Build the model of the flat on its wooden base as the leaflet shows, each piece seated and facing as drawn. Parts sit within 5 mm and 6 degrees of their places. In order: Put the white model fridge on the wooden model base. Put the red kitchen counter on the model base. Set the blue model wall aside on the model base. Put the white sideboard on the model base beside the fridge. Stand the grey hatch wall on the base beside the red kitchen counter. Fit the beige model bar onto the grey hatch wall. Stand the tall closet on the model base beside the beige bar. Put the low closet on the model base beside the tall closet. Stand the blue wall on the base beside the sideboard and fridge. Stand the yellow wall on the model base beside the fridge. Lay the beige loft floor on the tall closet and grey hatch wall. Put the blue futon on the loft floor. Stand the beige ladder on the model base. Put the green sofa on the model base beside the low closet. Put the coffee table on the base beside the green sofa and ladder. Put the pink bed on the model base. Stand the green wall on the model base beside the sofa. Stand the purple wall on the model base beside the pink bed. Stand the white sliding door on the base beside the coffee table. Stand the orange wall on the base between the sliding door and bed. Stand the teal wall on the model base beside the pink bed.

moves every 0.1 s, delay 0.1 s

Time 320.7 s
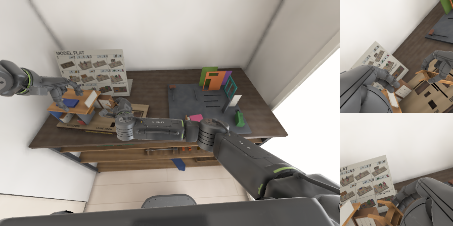C552 R436609346423551538537488592027t512519604i520559605m505559605r491535547l482535542e536594301 L417577325500600500489500401060t513497605i520425605m505425605r492467556l482467550e371546241

R501499499
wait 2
B502499505
B509498518
B519497536
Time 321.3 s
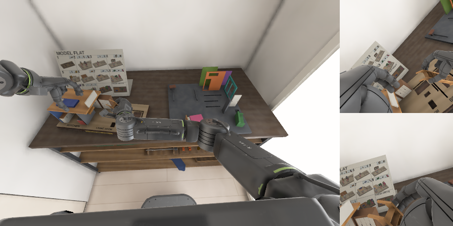C552 R436609346423551538537488592027t512519604i520559605m505559605r491535547l482535542e536594302 L417577325500600500489500401060t513497605i520425605m505425605r492467556l482467550e371546241

B528496551
B532495560
B532495561
B529495555
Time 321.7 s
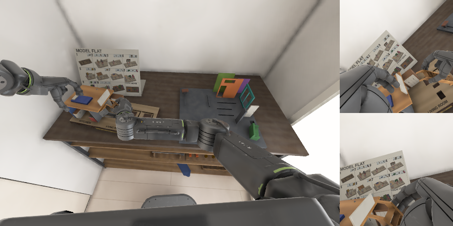C552 R436609347423551538537488592027t512519604i520559605m505559605r491535547l482535542e536594301 L417577325500600500489500401060t513497605i520425605m505425605r492467556l482467550e371546242

B522496541
Ri499490498r500501500 B512498523
hold
hold
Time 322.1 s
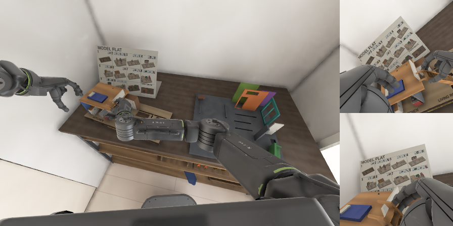C552 R436609346423551538537488592027t512519604i520559605m505559605r491535547l482535542e536594300 L417577324500600500489500401060t513497605i520425605m505425605r492467556l482467550e371546240

hold
hold
hold
hold
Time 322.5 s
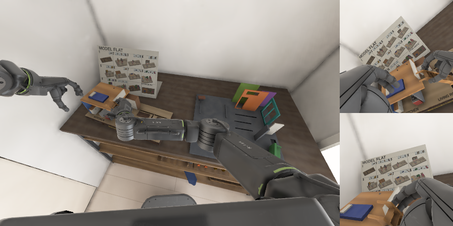C552 R436609346423551538537488592027t512519604i520559605m505559605r491536547l482535542e536594302 L417577325500600500489500401060t513497605i520425605m505425605r492467556l482467550e371546242

hold
hold
R502506499
R502514501499501499500
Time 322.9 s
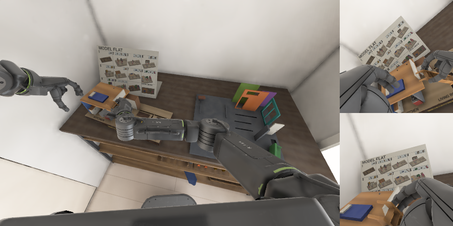C552 R436609346423551538537488592027t512519604i520559605m505559605r491536547l482535542e536594301 L417577325500600500489500401060t513497605i520425605m505425605r492467556l482467550e371546241

R502519501
R502519501
R502513500
hold
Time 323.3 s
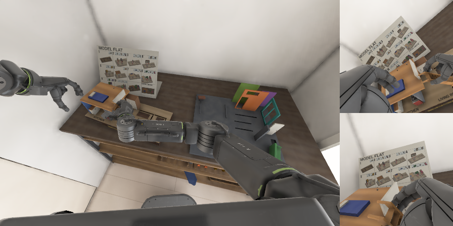C552 R436614347423552538537488592027t512519604i520559605m505559605r491536547l482535542e536595300 L417577325500600500489500401060t513497605i520425605m505425605r492467556l482467550e371546241

hold
hold
hold
hold
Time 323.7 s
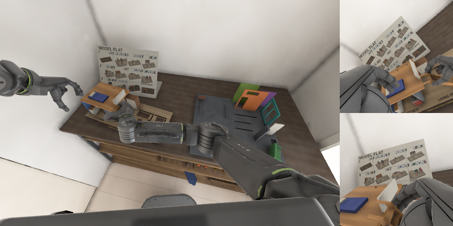C552 R437616347424552538538488592027t512519604i520559605m505559605r491536547l482535542e536596299 L417577325500600500489500401060t513497605i520425605m505425605r492467556l482467550e371546241

R501501499500501500500
R500503500
R500506500500501501500
R501507499
R501507499
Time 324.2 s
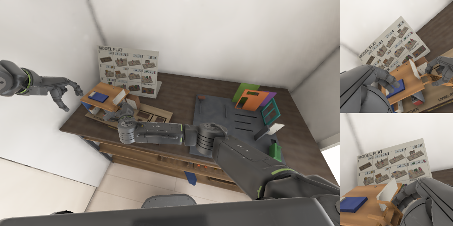C552 R436617347424552538538488592027t512519604i520559605m505559605r491536547l482535542e535597299 L417577325500600500489500401060t513497605i520425605m505425605r492467556l482467550e371546241

R502506499500500500500
R502504497499500499500e499499501
R501504497498500498500e499497502
R497506503493500495500
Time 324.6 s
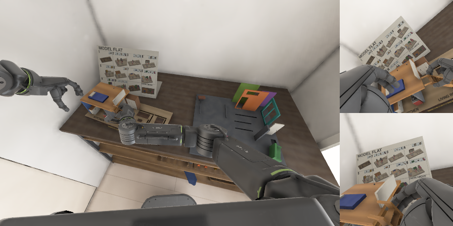C552 R437619347424552538538489592027t512519604i520559605m505559605r491536547l482535542e535597298 L417577325500600500489500401060t513497605i520425605m505425605r492467556l482467550e371546241

R493509511488499492500
R491511514486499492500e481481507
R492512513488499493500e482479508
R495509508t503518496i498490497m501491497e488483507
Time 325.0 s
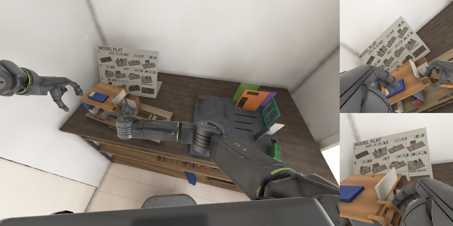C552 R434623350428562531537496593027t512519604i520559605m505559605r491536547l482535542e532595299 L417577325500600500489500401060t513497605i520425605m505425605r492467556l482467550e371546241

R499505504
R500501501498500499500
hold
R501499499
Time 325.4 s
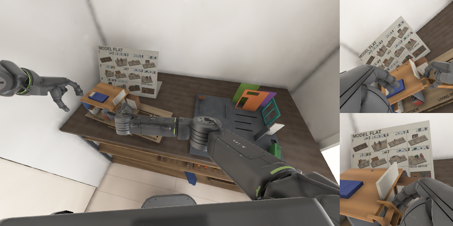C552 R433625351429565528537500593027t513519605i519558605m507559605r491536547l482535542e529591301 L417577325500600500489500401060t513497605i520425605m505425605r492467556l482467550e371546241

hold
Rt501514496i499493498m499494498
Rt500505499i500498499m500498499
Rt500499500i500501500m500501500
Rt500499500i500501500
Rt500498500i500502500m500502500
Rt500498500i500502500m500502500
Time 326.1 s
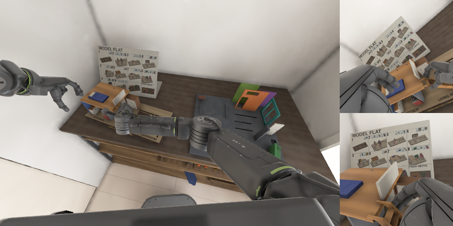C552 R433625351430565528537500593031t512517605i519560605m507560605r491536547l482535542e529590301 L417577325500600500489500401060t513497605i520425605m505425605r492467556l482467550e371546241

Rt500495500i500505500m500506500r500499501l500499501
Ri500505500l501498502
Ri501504500m499504500r500499505l501498504
Rr500499504l500499503
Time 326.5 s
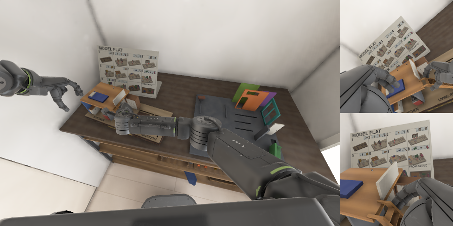C552 R434625351430565528537500593040t512512605i519565605m507566605r491535548l482534544e529590301 L417577325500600500489500401060t513497605i520425605m505425605r492467556l482467550e371546241

R501498499l500499505
R501491499r500498503
R502482499r500499503
R503467499r500500502e505485511
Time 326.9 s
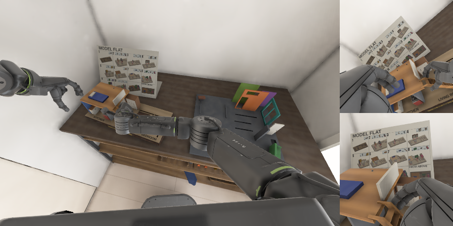C552 R433624351430565528537500593042t512512605i520566605m506567605r491533553l482533549e529590301 L417577325500600500489500401060t513497605i520425605m505425605r492467556l482467550e371546241

R508457500500498499500e511473519
R525460501500493496500r500501501e531471524
R545471502501487493500e554474525
R561484503501482491500r500500501e571483519
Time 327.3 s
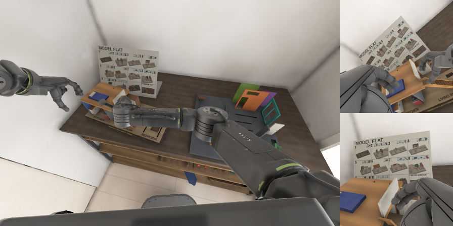C552 R437612352430567526534499594042t512512605i520566605m506567605r492534555l482533550e533584306 L417577325500600500489500401060t513497605i520425605m505425605r492467556l482467550e371546241

R570493503501479490500e579487512
R573498503500478489500e580484506
R574501503500477488500e579479501
R574502503500477488500e575472497
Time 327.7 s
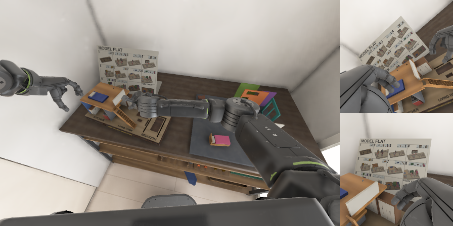C552 R457610352434574512513496599042t512512605i520566605m506567605r492534555l482533550e555579311 L417577325500600500489500401060t513497605i520425605m505425605r492467556l482467550e371546241

R574502503500477489500e572469492
R575501503500478489500e568465488
R575502503500478489500e562462485
R575502503500478489500e555460483
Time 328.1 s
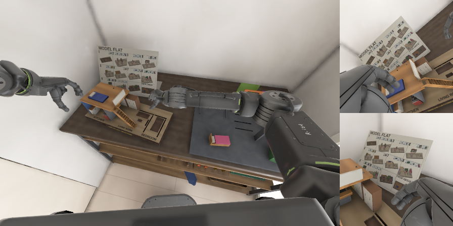C552 R480612353442582498489495599042t512512605i520566605m506567605r492534555l482533550e578571310 L417577325500600500489500401060t513497605i520425605m505425605r492467556l482467550e371546241

R574502503500478489500e548457482
R574501504501478489500e541460481
R574501504502478490500
R574501504504478490500
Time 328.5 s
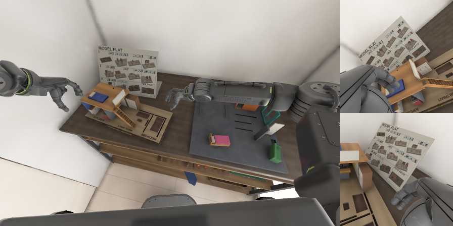C552 R502613354455588486466497594042t512512605i520566605m506567605r492534555l482533550e594559304 L417577325500600500489500401060t513497605i520425605m505425605r492467556l482467550e371546241

R574501503505478491500
R574502503506478492500
R573502502507478492500
R573502501508478493500
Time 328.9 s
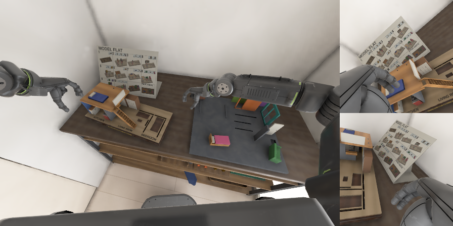C552 R525614355468593482445497583042t512512605i520566605m506567605r492534555l482533550e604554296 L417577325500600500489500401060t513497605i520425605m505425605r492467556l482467550e371546241

R573502501509478493500
R573503501509477493500
R573503501509477493500e514504482
R573503501509477493500
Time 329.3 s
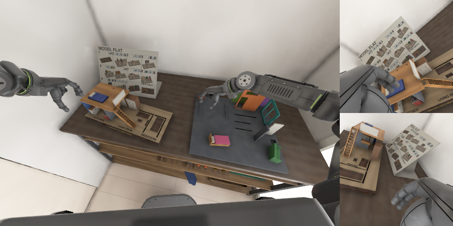C552 R548615356479596484427495568042t512512605i520566605m506567605r492534555l482533550e612557288 L417577325500600500489500401060t513497605i520425605m505425605r492467556l482467550e370546241

R572503501509478493500
R572502501509478493500
R572503500509478493500
R571503500509478493500
